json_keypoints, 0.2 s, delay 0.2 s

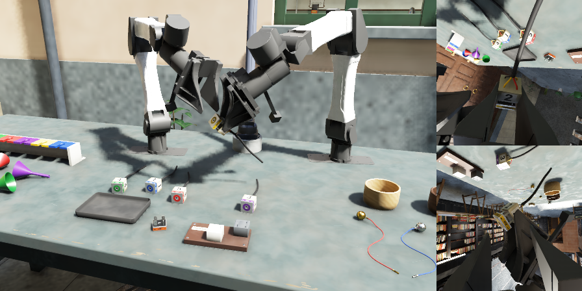R 319 -88 1021, 50 71 -49, -85 50 -14, 60. L 338 -42 986, 20 -79 -58, 89 40 -23, 30. Camera 1189 46 1246, -93 -11 -34, -12 99 0
{"right": {"points": [258.8, -173.6, 1079.6, 353.2, -108.2, 1026.5, 284.7, -67.9, 1015.1]}, "left": {"points": [314.1, 52.4, 1055.8, 360.1, -32.5, 980.4, 316.1, -52.2, 992.0]}}

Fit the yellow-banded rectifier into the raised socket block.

{"right": {"points": [253.4, -171.4, 1061.6, 352.4, -100.4, 1027.5, 285.3, -64.9, 1001.2]}, "left": {"points": [325.3, 48.0, 1059.2, 355.5, -38.3, 979.0, 322.0, -54.0, 993.0]}}
